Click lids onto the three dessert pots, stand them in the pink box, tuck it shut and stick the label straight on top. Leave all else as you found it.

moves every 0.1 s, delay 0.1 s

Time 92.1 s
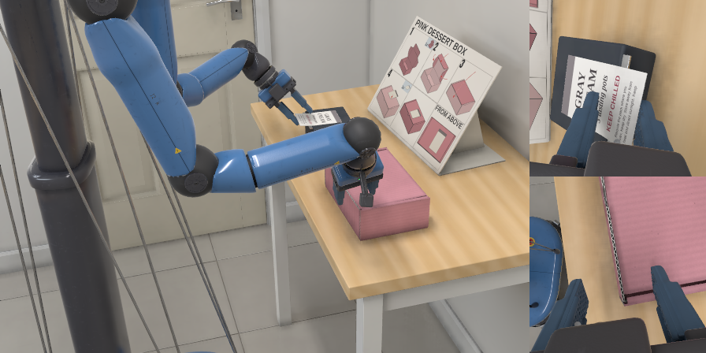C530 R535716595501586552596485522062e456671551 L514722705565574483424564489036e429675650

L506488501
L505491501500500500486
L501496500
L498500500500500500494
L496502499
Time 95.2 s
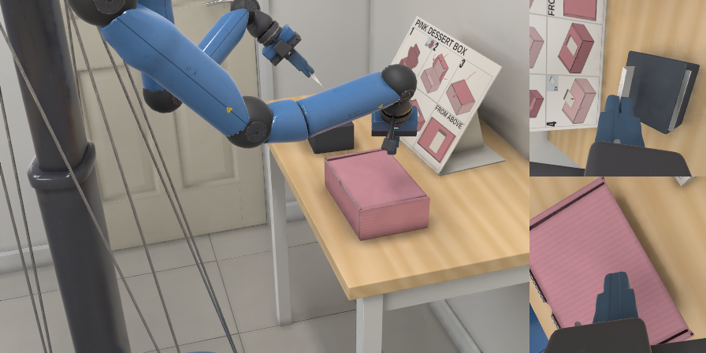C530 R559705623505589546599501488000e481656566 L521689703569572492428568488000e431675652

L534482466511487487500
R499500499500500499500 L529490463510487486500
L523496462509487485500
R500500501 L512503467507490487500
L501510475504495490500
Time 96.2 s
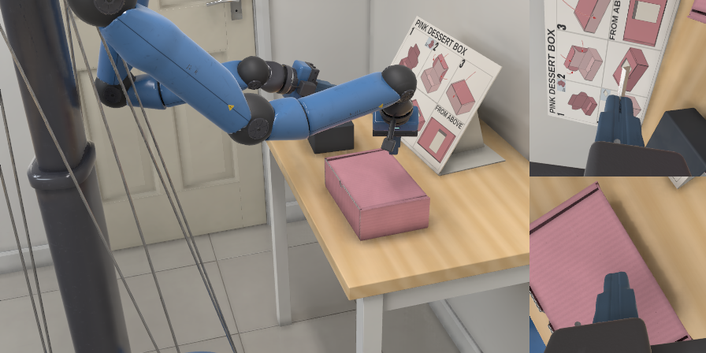C530 R560706624506589546599500487000e482654568 L533692670587538531463592490000e403671654

L492524454504507492500
L498518450503510491500
L502514448502512491500
L507513446500513491500
L511513446498513492500
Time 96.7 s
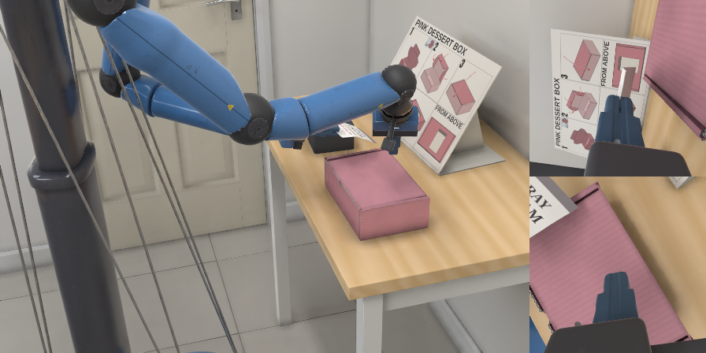C530 R560706624506589546599500487000e482654568 L531703643596522517477597501000e404670666

L515514450496511494500
L519515454495509496500
L517512465496507498500
L512507477497505499500
L506503489
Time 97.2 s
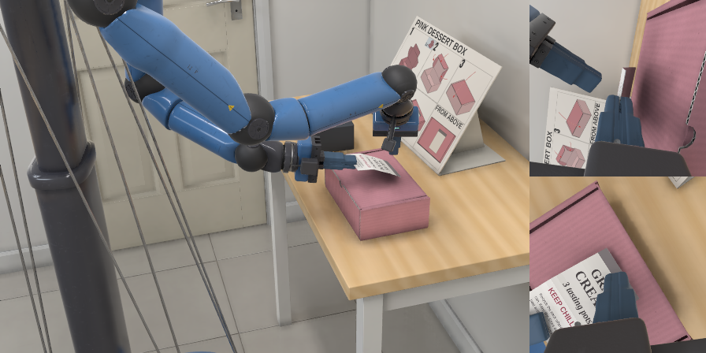C530 R560706624506589546599500487000e482654567 L539710618599514499486599498000e419674663

L502501497
L500500500
hold
L500500500
L499506500499501500500
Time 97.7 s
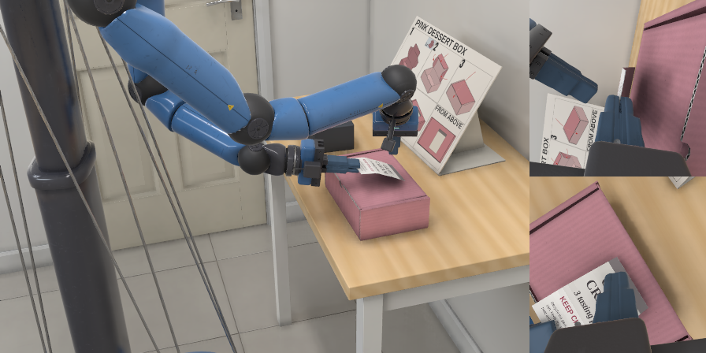C530 R560706624506589546599500487000e482654567 L540711617599513498486599497000e421674661

L499513500
R500506500 L499515500
R500514500 L499514500
R500522500 L500509500500501500500
R500527500
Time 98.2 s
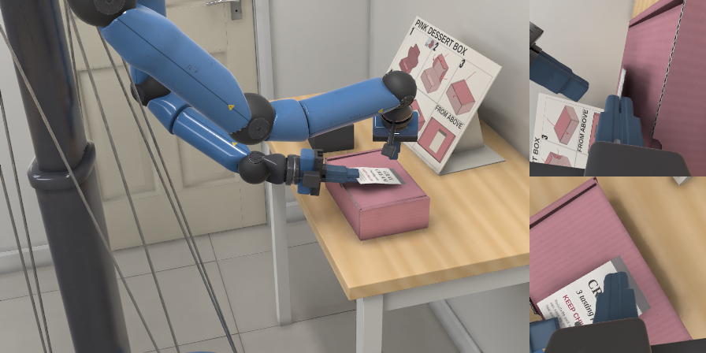C530 R560710624506589546599500487000e482654568 L539718616599513497487599496000e423674660

R499525500
R499519500
R500513500
R500509499 L499500500500500500514
R500505499 L499499500
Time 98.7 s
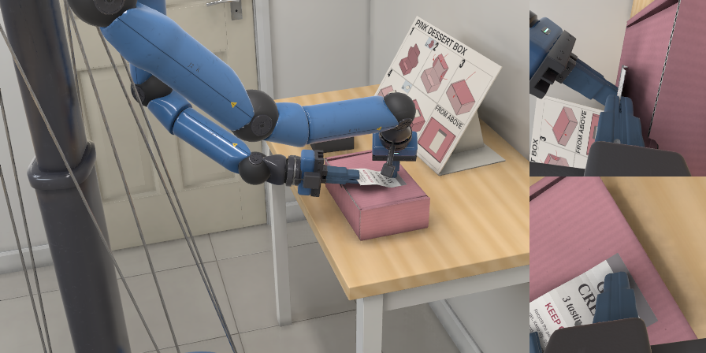C530 R560721624506589546599500487000e484653568 L540718617599513496486599497000e423675660

L499497500
L499497500
L500499500
hold
hold
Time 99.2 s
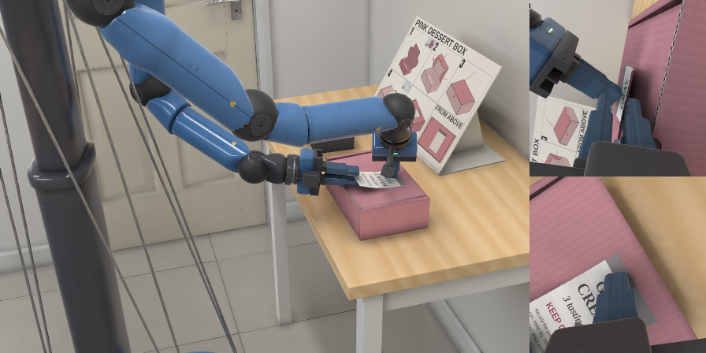C530 R560721624506589546599500487000e484653568 L539717617599513496486599496014e422674660

L497499500
L491498501
L484497501
L479496501
R499501500 L477495501
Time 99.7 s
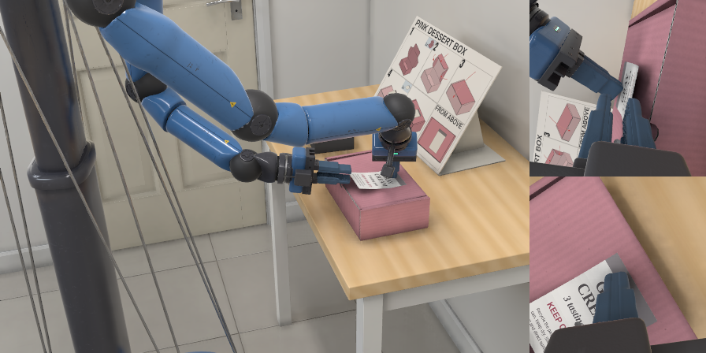C530 R560721624506589546599500487000e484653568 L534716617599513496486599496014e420674663

R498496499 L477494501
R490494497 L475492500
R480495495 L471491500
R477500495 L475492500
R482503496 L483494501
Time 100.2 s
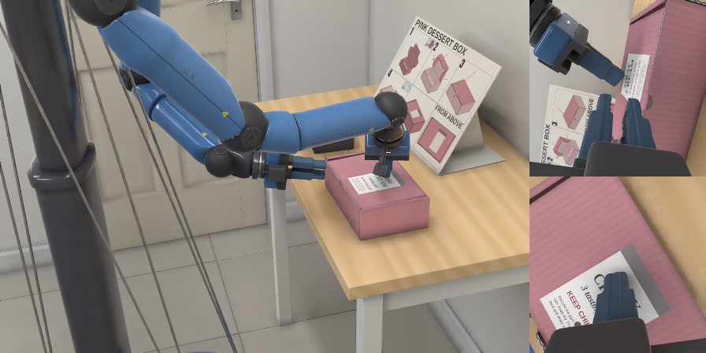C530 R554720623506589546599500487000e478658566 L519712617599514496486599497014e414671674

R490506498 L492497501
R498508499 L498500500
R501506499
hold
R500500499
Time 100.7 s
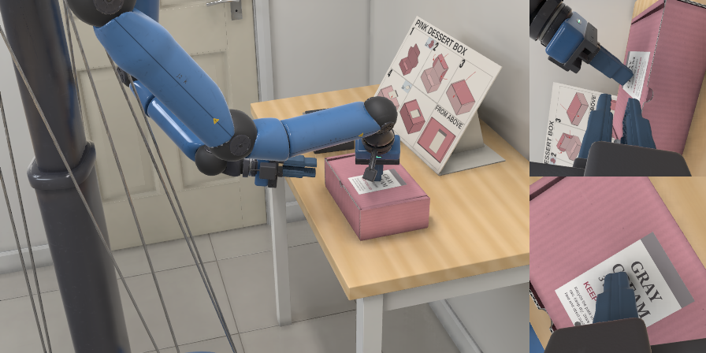C530 R551722622506589546599500487000e474661565 L516711617599513496486599497014e413670677

R498495499
R490493497
R479495495
R477500494
R482504496
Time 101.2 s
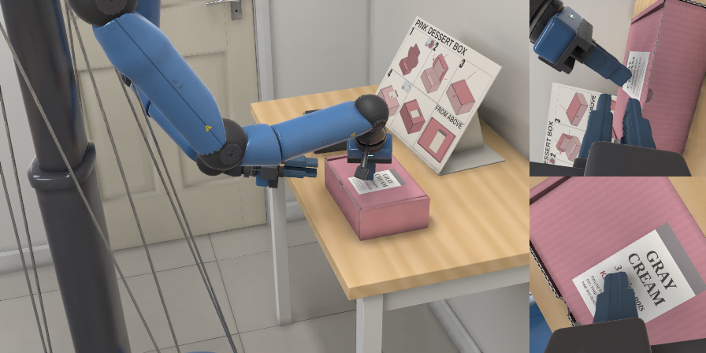C530 R545720620506589546599500487000e469664563 L516711617599514496486599496014e413670677

R490507498
R497508500
R501506500
hold
hold
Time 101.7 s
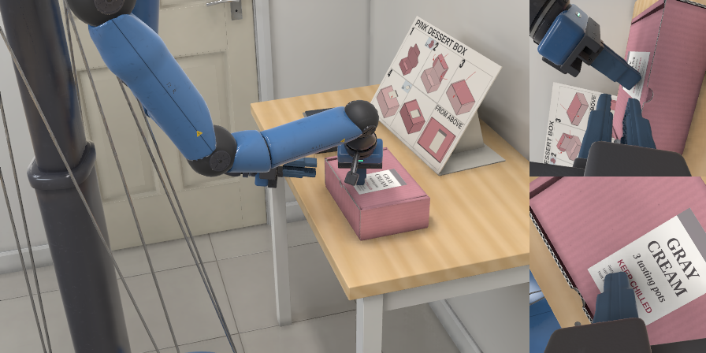C530 R541722619506589546599500487000e464667561 L516711617599513496487599497014e413670677

hold
hold
L502500500
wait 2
R500497499 L501501499500500500540
R500489498500500500540 L501501500500500500540
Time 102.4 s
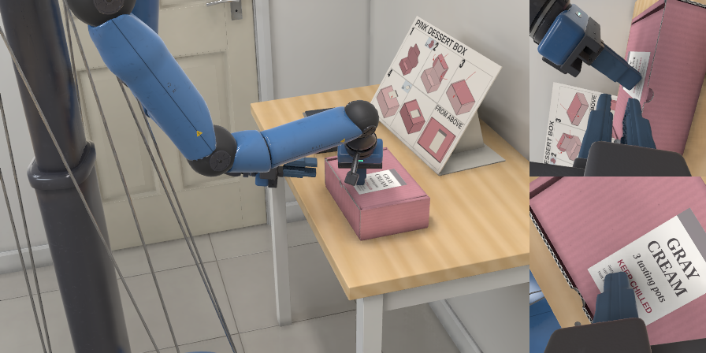C530 R541722619506589546599500487000e464667561 L516711617599513496487599497014e413670677

R501474495500500500540 L501500500500500500540
R499462493500500500540 L500499500500500500540
R498456492500500500540 L499499500500500500540
R498454491500500500540 L499500500500500500540
R499455491500500500540 L499500500500500500540
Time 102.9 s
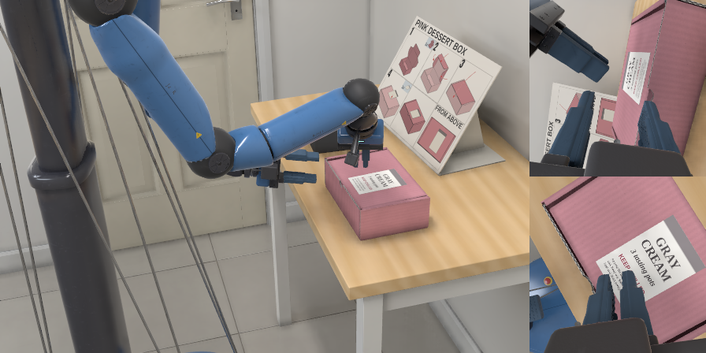C530 R541707617506589546599500487018e464667560 L517711617599513496487599496051e413670677

R500459493500500500540 L500500500500500500528
R500470495500500501540
R500482496500500501533
R500491498
hold
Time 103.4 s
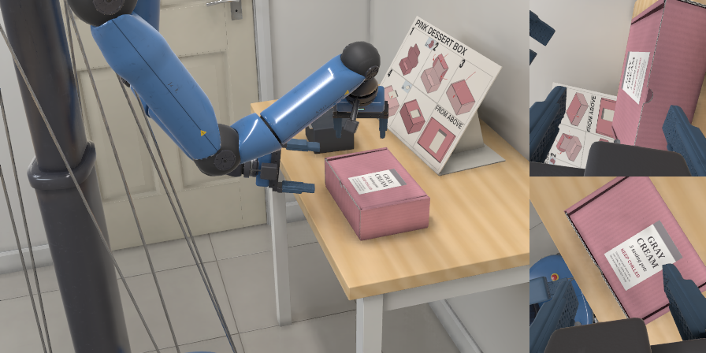C530 R540688613506589546599500486090e467666560 L516711617599513496486599496094e413670677

hold
hold
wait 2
L499499500
hold
L499500500
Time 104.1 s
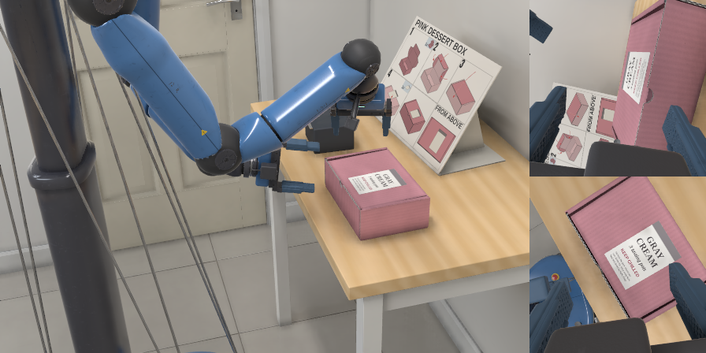C530 R540687613506589546599500486094e467665560 L516711617599513496486599496094e413670677

hold
hold
hold
hold
hold
